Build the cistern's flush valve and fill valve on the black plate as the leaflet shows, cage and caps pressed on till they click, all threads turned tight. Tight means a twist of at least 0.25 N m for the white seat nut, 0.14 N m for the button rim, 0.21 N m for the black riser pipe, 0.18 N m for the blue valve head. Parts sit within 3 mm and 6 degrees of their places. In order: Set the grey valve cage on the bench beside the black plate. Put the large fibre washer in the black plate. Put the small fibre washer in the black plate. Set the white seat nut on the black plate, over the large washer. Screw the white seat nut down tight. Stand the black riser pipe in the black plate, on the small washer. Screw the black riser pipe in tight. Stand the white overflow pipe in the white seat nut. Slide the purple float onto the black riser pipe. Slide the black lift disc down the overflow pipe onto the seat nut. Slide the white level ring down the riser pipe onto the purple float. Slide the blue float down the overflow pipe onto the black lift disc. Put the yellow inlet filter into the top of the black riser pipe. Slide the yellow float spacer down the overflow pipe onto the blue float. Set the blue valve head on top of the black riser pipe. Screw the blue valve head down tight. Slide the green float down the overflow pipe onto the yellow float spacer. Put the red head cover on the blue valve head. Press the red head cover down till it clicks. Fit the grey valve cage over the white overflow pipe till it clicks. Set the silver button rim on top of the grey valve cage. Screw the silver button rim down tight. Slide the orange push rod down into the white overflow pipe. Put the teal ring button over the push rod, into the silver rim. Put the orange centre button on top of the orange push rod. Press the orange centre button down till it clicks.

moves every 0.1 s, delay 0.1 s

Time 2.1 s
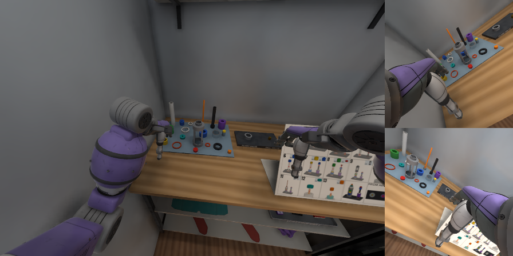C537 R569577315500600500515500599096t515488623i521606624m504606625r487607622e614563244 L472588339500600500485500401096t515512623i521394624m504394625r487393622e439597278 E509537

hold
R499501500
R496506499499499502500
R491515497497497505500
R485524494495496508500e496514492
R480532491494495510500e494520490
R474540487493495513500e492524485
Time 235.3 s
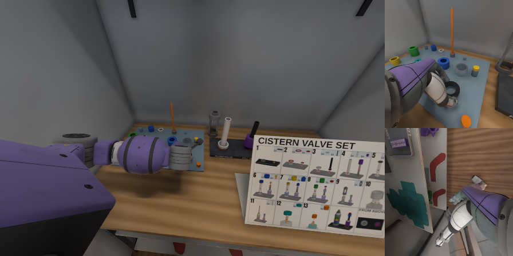C537 R529666226425512565521597506096t515488623i521606624m504606625r487607622e541586139 L492617355536586535568502427031t516486624i515423625m507457567r490459559e418568312 E535537

L532459511500504500500e524496516
L536459513500505500500e530495517
L538459514500506500500e533495517
L538460513500506500500e534494515
L538459513500505500500e536491515
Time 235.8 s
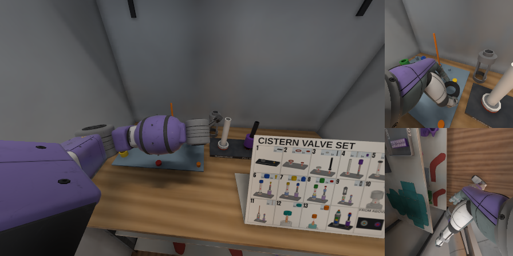C537 R529666226425512565521598506096t515488623i521606624m504606625r487607622e540586139 L509597361538587532562502422032t516486624i515423625m506456566r490458559e430566319 E535537

L537459513500505500500
L534464512500505500500
L530467511
L524474508500502499500
L519480506
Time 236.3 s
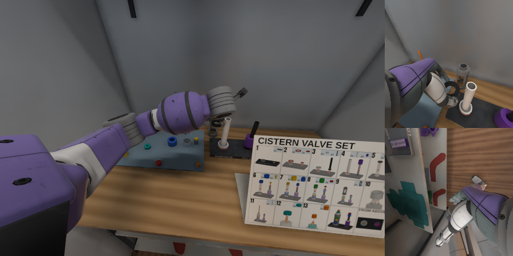C537 R529666226425512565521597506096t515488623i521606624m504606625r487607622e541586139 L527578367540587529556501417032t516486624i515423625m506456566r490458559e449561326 E535537

L509490503
L503496501
L500500500501500500500
hold
hold
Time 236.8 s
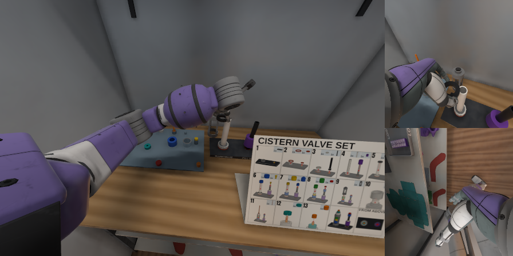C537 R529666226425512565521597506096t515488623i521606624m504606625r487607622e541586139 L530574368541586529555502417032t516486624i515423625m506456566r490458559e454559327 E535537

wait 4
L499501500
hold
hold
hold
L508502504502500496500
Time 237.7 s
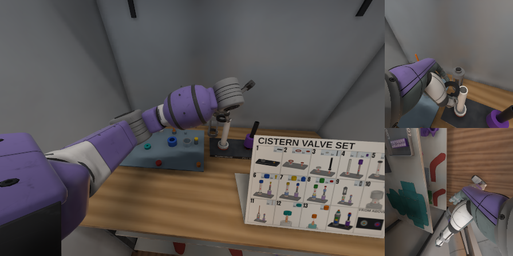C537 R529666226425512565521597506096t515488623i521606624m504606625r487607622e541586139 L530574368541586529555502417032t516486624i515423625m506456566r490458559e454559327 E535537

L514505508505500491500t499494500i501506500
L516506510506500489500e499507498
L514505508506500491500
L508502505504500495500
hold
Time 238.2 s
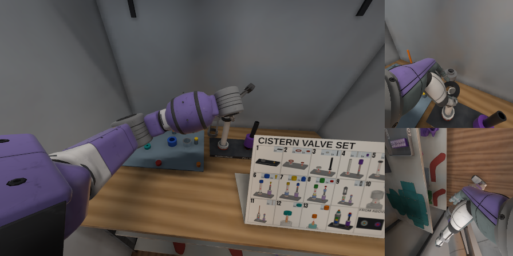C537 R529666226425512565521597506096t515488623i521606624m504606625r487607622e541586139 L537576372552577536556501417032t514486624i515423626m506456566r490458559e455562326 E535537

hold
L500500500500500499500
hold
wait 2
L500502500t501493499
L500504500
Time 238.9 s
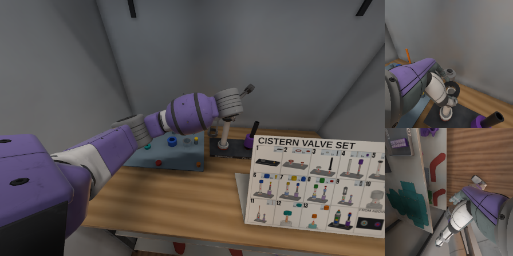C537 R529666226425512565521597506096t515488623i521606624m504606625r487607622e541586139 L537576372553576536556501417032t514486624i515423626m506456566r490458559e454562326 E535537

L501505500
L501504501
L502504501500500502500
L502504501498500504500
L502503501496500506500
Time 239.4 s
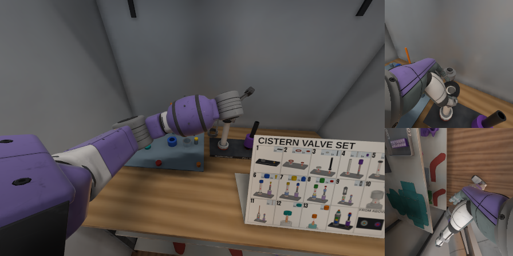C537 R529666226425512565521597506096t515488623i521606624m504606625r487607622e541586139 L538578373552577536555501417031t515486624i515423626m506456566r490458559e455563325 E535537

L502503501494500508500
L502504501495500507500
L501503501497500505500t500495500i500505499
L500503501498500504500t499500501i499501500m500501508r500501507
L500502500t499498501i499503501
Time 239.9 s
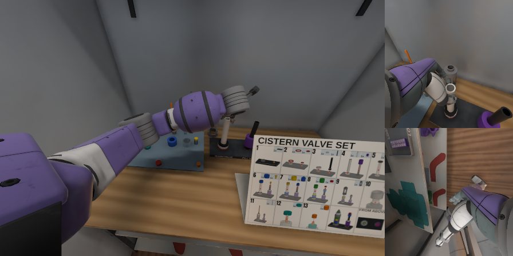C537 R529666226425512565521597506096t515488623i521606624m504606625r487607622e540586139 L538580373543585530555501417020t516478624i516431625m506456566r490458559e460561326 E535537

Lt500497501i500502501m500500507r500501506
Lt500495500i500505500
Lt500494500i500507500
Lt500494500i500506500
Lt500505500i500492500
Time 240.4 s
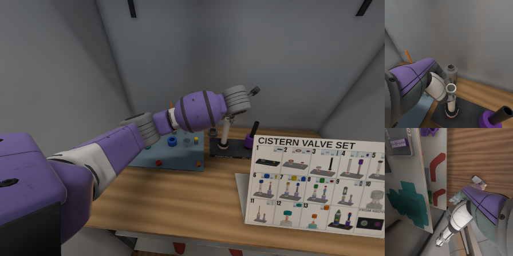C537 R529666226425512565521597506096t515488623i521606624m504606625r487607622e541586139 L538580373542586529555501417014t515475625i515435626m507456574r490460566e460561326 E535537

Lt500512499i500484498
Lt500520499i501476498
Lt500514499i500485499
Lt500507500i500494500
Li500501501
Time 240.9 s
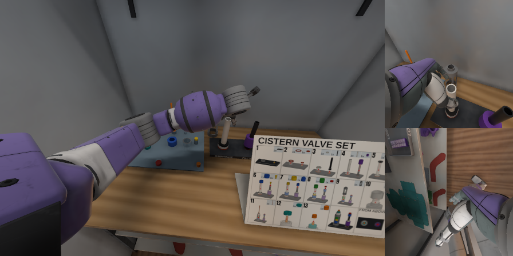C537 R529666226425512565521597506096t515488623i521606624m504606625r487607622e541586139 L538580373542586529555501417042t515492624i515413625m506456574r490460566e460561326 E535537

Lt500499501
Lt500499500
Li500501500
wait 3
L496490501i500499500
L490481503500499500500
L476484508500495499500
L463495512501491499500
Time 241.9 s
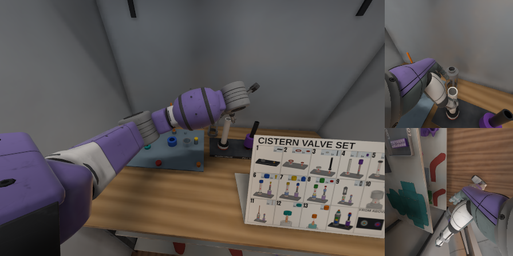C537 R529666226425512565521597506096t515488623i521606624m504606625r487607622e540586139 L536577373542586530556501417041t515491624i515415625m506456574r490460566e459559327 E535537

L454502515501488499500e469500499
L451504516501486499500e468499498
L450505516501485499500e469499497
L450506516502484499500e471500495
L449506516502483499500e472500494
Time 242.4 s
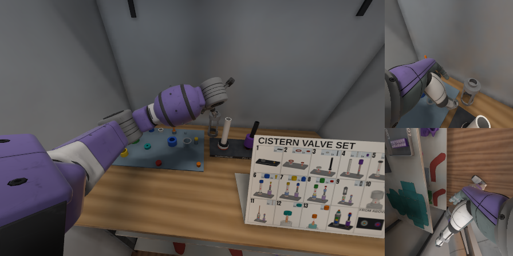C537 R529666226425512565521597506096t515488623i521606624m504606625r487607622e541586139 L514576381537584539572501430041t515491624i515415625m506456574r490460566e445559326 E535537

L451505515502483499500e475499494
L450506516502482499500e477499494
L451505516502482499500e479498494
L450505516502482499500e481498494
L451505516503482499500e483497495
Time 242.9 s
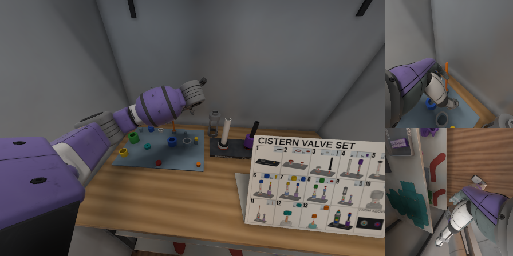C537 R529666226425512565521597506096t515488623i521606624m504606625r487607622e541586139 L487579390524582552590501456041t515491624i515415625m506456574r490460566e432558323 E535537

L451509516503482500500
L452513516502483500500
L455521515502483500500
L460529513502483500500
L469538510502484500500
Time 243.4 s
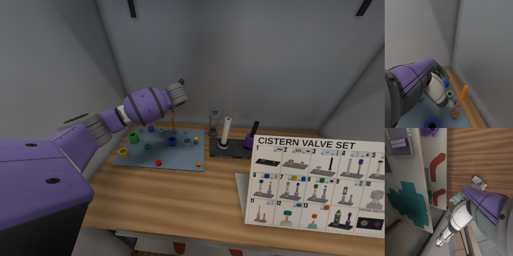C537 R529666226425512565521597506096t515488623i521606624m504606625r487607622e541586139 L461585398508579560599501486041t515491624i515415625m506456574r490460566e425558320 E535537

L477544508502486500500e508514498
L486544505502488500500e512515499
L493540502502490500500e515515499
L498534500501493500500
L500525500
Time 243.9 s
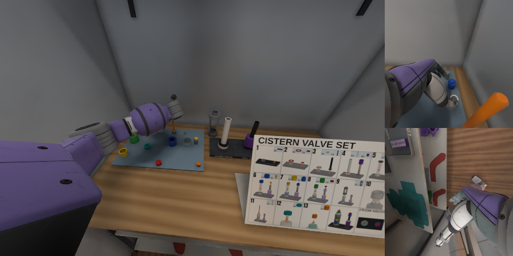C537 R529666226425513565521597506096t515488623i521606624m504606625r487607622e541586139 L450606402493577563600501510041t515491624i515415625m506456574r490460566e429565319 E535537

L500514500500499501500
hold
hold
hold
hold
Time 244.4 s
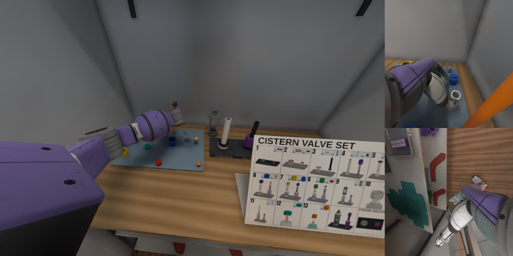C537 R529666226425512565521597506096t515488623i521606624m504606625r487607622e541586139 L450613402490577563599502513041t515491624i515415625m506456574r490460566e433568319 E535537

hold
L500506506t500497500i500503500
L499512513501500499500t500492500i500508500
L499519514t500498500i500502500
L499521512t500494500i500505500m500500498r500500498
L500521507t500498500i500503500m499500500r500500501
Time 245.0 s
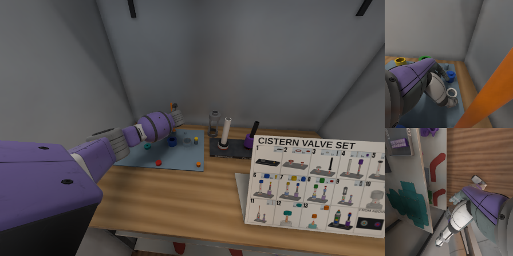C537 R529666226425512565521597506096t515488623i521606624m504606625r487607622e541586139 L449619407491577564599501513034t515486624i515419625m506456574r490460566e437570319 E535537

L500516503t500497500i500505500r500500501
L500509500t500497500i500504500m500500501r500500501
Li500503500
Lt500494499i500506499m501500497r500500497
Lt500494499i500506499
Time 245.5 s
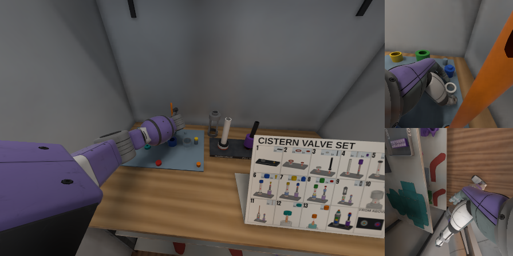C537 R529666226425512565521597506096t515488623i521606624m504606625r487607622e541586139 L449624408491576564599501513027t515482624i515425625m506456574r490460566e441572319 E535537

Li500505499m500500497r500500497
Lt500498501i500502501m500500503r500500502
Lt500498501i500502501
Lt500498501i500503501
Lt500496500i500505500
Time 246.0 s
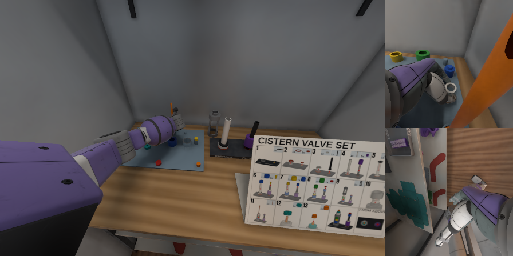C537 R529666226425512565521597506096t515488623i521606624m504606625r487607622e541586139 L449624408491576564599501513018t515477624i515431626m507456574r490460566e441572319 E535537

Lt500495500i500506500
Lt500496499i500504499m500500499
Lt501492498i501507498m500500497r500500497
Lt500492498
Lt500490498i501509498m500500497r500500497
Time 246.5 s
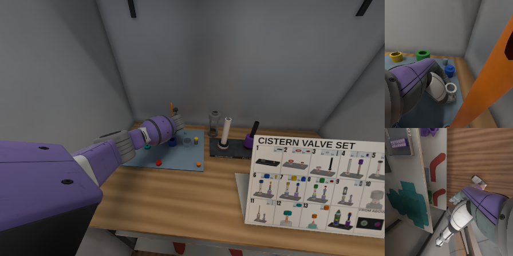C537 R529666226425512565521597506096t515488623i521606624m504606625r487607622e541586139 L449624408491576564599501513016t515475624i515433626m507456573r490460565e441572319 E535537

Lt500491498m500500497r500500497
Lm500500497r500500497
hold
L500498500m500500497r500500497
L500488500
L500475500
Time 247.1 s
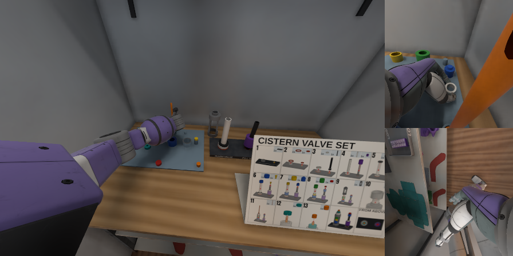C537 R529666226425512565521597506096t515488623i521606624m504606625r487607622e541586139 L449624408491576564599501513015t515475624i515433626m507456568r490460560e441572319 E535537

L500462500m500500497r500499499e487484505
L500453501
L500447500500504500500
L501443500500509500500r500499499
L503444498500513500500
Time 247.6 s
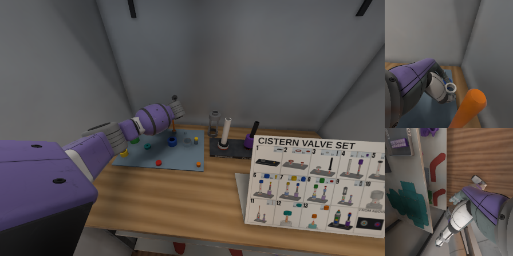C537 R529666226425512565521598506096t515488623i521606624m504606625r487607622e540586139 L450604408492576564599501511015t515475624i515433626m507456564r490459558e434565321 E535537

L508445497500515500500e477477500
L516448495500516500500e482478500
L523450492500517500500
L532458489500518500500
L539465487500519500500
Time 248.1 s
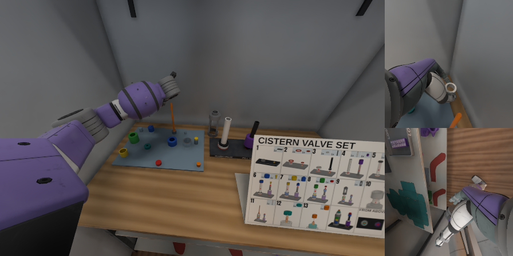C537 R529666226425512565521597506096t515488623i521606624m504606625r487607622e541586139 L456576406509576564599501485015t515475624i515433626m507456564r490458557e423554321 E535537

L545475485500519500500
L548484484500519500500e508497504
L550492484500520500500e510500504
L550498485500520500500e511502504
L551502484499520499500
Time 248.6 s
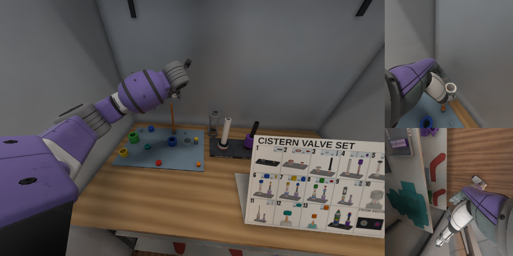C537 R529666226425512565521597506096t515488623i521606624m504606625r487607622e541586139 L480564398530576557588502452015t515475624i515433626m507456564r490458557e426552323 E535537

L551502484500520499500
L550503484500520500500
L549504484500520500500
L550503484500520499500e517503504
L552504484500520499500e519503505
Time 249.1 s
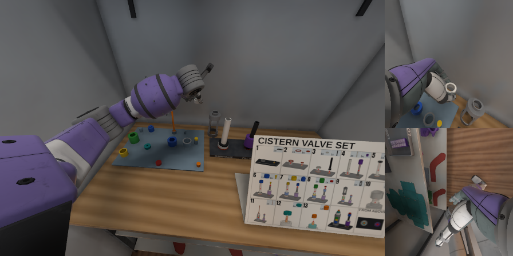C537 R529666226425512565521597506096t515488623i521606624m504606625r487607622e541586139 L509565388549577541563501422015t515475624i515433626m507456564r490458557e436556325 E535537

L553503484500519500500e522503505
L553504483500519500500
L553502484500519499500
L554504483500519500500
L553503484500517500500e530501502
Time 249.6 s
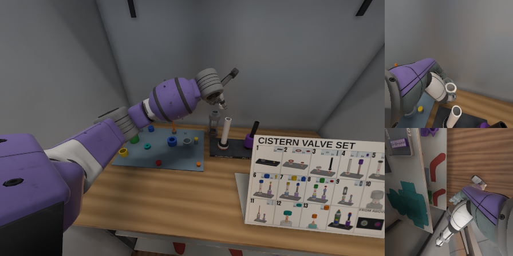C537 R529666226425512565521597506096t515488623i521606624m504606625r487607622e541586139 L537567379561577522533501406015t515475624i515433626m507456564r490458557e449558327 E535537

L551504484500516500500e530500501
L545508486500514499500e527502499
L538513488500511499500e523505498
L524519492500507500500
L511520497500504500500
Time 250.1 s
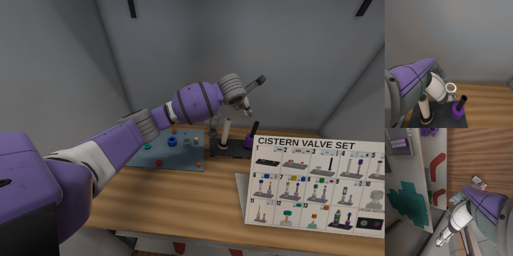C537 R529666226425512565521597506096t515488623i521606624m504606625r487607622e541586139 L560571371564577507510501401015t515475624i515433626m507456564r490458557e461558327 E535537

L502514500
hold
hold
hold
L500500500
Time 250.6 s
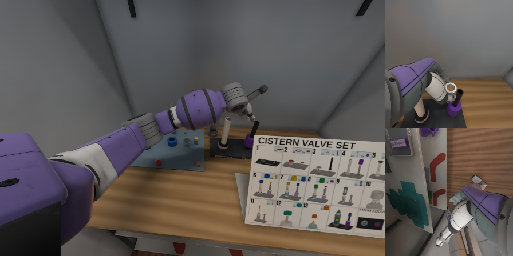C537 R529666226425512565521597506096t515488623i521606624m504606625r487607622e541586139 L562576370564577505506501400015t515475624i515433626m507456564r490458557e462561326 E535537

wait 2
L508503499501501494500
L515506499501501489500
L517508499501500488500
L514506500501499489500
L509504500
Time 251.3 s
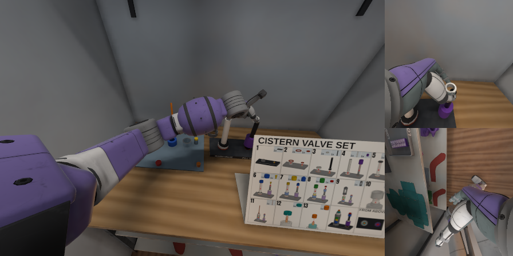C537 R529666226425512565521597506096t515488623i521606624m504606625r487607622e541586139 L568578370574567505506501400015t515475624i515433626m507456564r490458557e463565324 E535537

L503501500500500497500
L500499500
hold
hold
L501502500
L501504500
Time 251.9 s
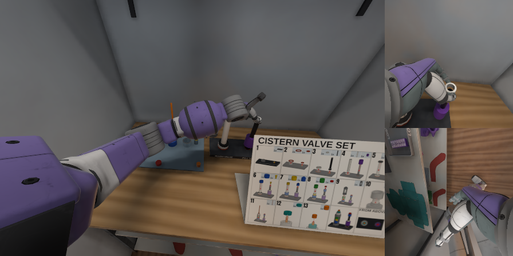C537 R529666226425512565521597506096t515488623i521606624m504606625r487607622e541586139 L570578370577564506506501400015t515475624i515433626m507456564r490458557e463567323 E535537

L501505500
L501504500
L502503500500500502500
L502503500500500505500
L502503500500500508500
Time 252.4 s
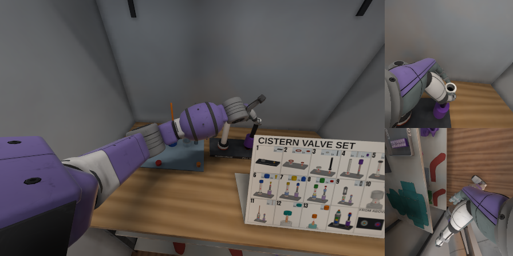C537 R529666226425512565521597506096t515488623i521606624m504606625r487607622e541586139 L570580370576565506506501400015t515475624i515433626m507456564r490458557e464568323 E535537

L502503500499500510500
L502502500499500508500
L501503500500500506500
L501504500500500504500
L501503500500500503500
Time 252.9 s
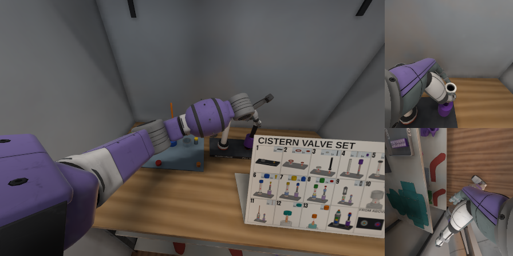C537 R529666226425512565521597506096t515488623i521606624m504606625r487607622e541586139 L571582370567574505506501400015t515475624i515433626m507456564r490458557e469565324 E535537

L501502500500500502500
Lt499492499i501510498m500499500
hold
hold
hold
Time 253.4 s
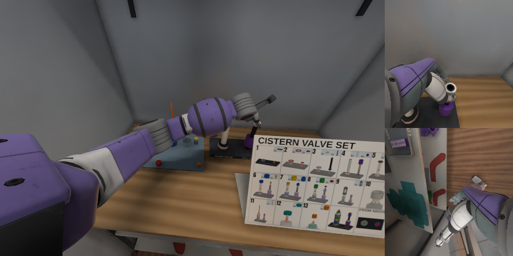C537 R529666226425512565521597506096t515488623i521606624m504606625r487607622e541586139 L571583370564576505506502400016t514475625i515433626m507455564r490458557e470564324 E535537

hold
L500512500e498502499
L500524500e498507497
L499534500e498513495
L500535500e499515494
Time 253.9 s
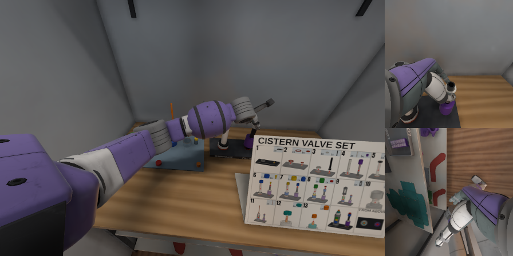C537 R529666226425512565521597506096t515488623i521606624m504606625r487607622e541586139 L571588370564576505506502400016t514475625i515433626m507455564r490458557e470565323 E535537

L500531500e500513494
L500522500t502491498i502509498e500508495
L499512500
hold
hold
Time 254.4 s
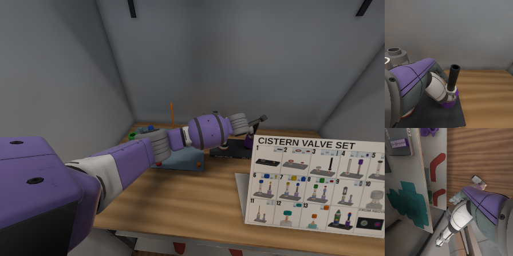C537 R529666226425512565521597506096t515488623i521606624m504606625r487607622e541586139 L571601370564576505506502400016t515475625i515433626m507455564r490458557e469571321 E535537

L500500500
Lt500493499i500507499
Lt500498500i500502500
L500500500500501500500t500501500i500499500
Lt500501500
Lt500502500i500498500
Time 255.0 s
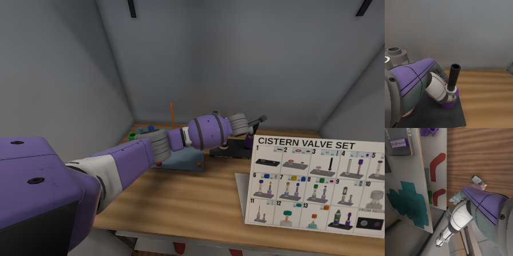C537 R529666226425512565521597506096t515488623i521606624m504606625r487607622e541586139 L571602370564576505505502400017t515476625i515432626m507455564r490458557e469571321 E535537

Lt500502500i500498500
Lt500505500i500494500m500500502r500501501
Li500494499m500501505r500501505
Lm499500506
Lm499500506r500501506
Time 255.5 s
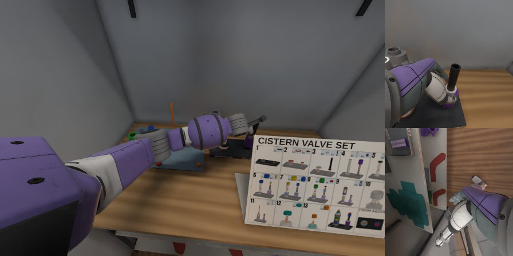C537 R529666226425512565521597506096t515488623i521606624m504606625r487607622e541586139 L571602370564576505505502400024t515480625i515427626m507455566r490459558e469571321 E535537

Lm500501505r500501505
L500495500m500501504
L500484500
L500472500
L499461500500499500500
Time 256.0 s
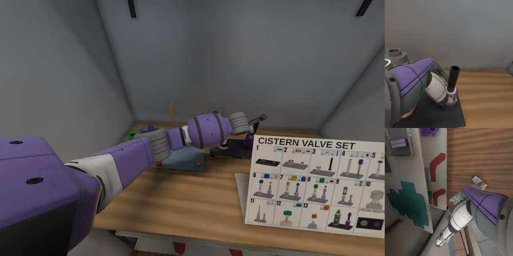C537 R529666226425512565521597506096t515488623i521606624m504606625r487607622e541586139 L571599370565576504505502400026t515482625i515425625m506457574r490460566e469570321 E535537

L496455500500497501500
L489450500500494501500e499478510
L479454500499491502500e492479510
L466464501499489502500e483485508
L456477501499488502500e474492506
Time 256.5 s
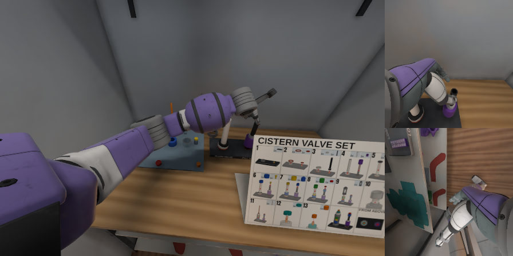C537 R529666226425512565521598506096t515488623i521606624m504606625r487607622e540586139 L566576371563577510513502401026t515482625i515425625m506457574r490460566e468561325 E535537

L450491501500488502500e467498503
L447502502499488502500e463502500
L447508502499488501500e462504498
L447514502499488502500e462506495
L450519502499488502500e464505493
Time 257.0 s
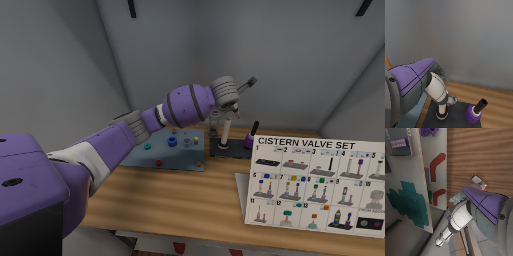C537 R529666226425512565521598506096t515488623i521606624m504606625r487607622e541586139 L540571372558579522534501406026t515482625i515425625m506457574r490460566e451559326 E535537

L456526502499488502500e468505492
L466536501499489502500
L478541500499491501500
L489537500499494501500
L496529500
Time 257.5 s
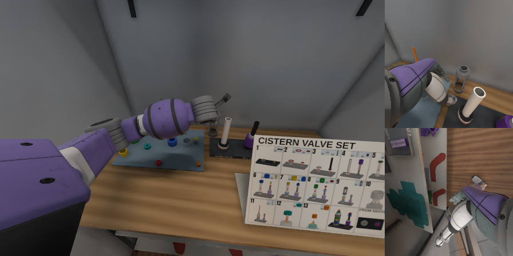C537 R529666226425512565521597506096t515488623i521606624m504606625r487607622e541586139 L520586372551580531552501415026t515482625i515425625m506457574r490460566e437564322 E535537

L499515500
L500505500
hold
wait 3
Lt500502500i500497501m500500503
Lt500510501i502488502m499497518
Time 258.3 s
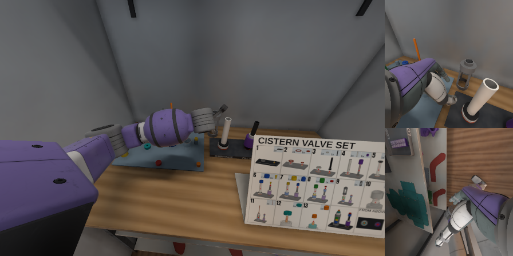C537 R529666226425512565521597506096t515488623i521606624m504606625r487607622e541586139 L519594373549581532554501416026t515482625i515425625m506457574r490460566e436567321 E535537

Lt500521500i505481501m499482538
Lt500526498i507476498m498449546
Lt501521497m500446534
Li504488498m501459513
Lm502478501
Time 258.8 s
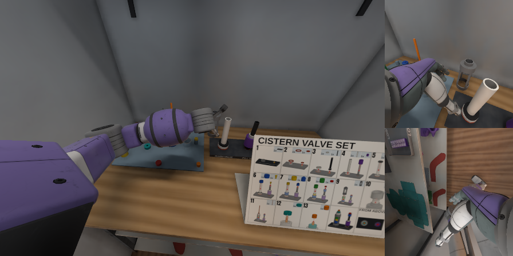C537 R529666226425512565521597506096t515488623i521606624m504606625r487607622e541586139 L519594373549581532554501416091t515509624i522398625m505408626r490460566e436567321 E535537

Lt500502500
hold
hold
hold
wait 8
L488504500500498500500t500492501i500507501m500504499
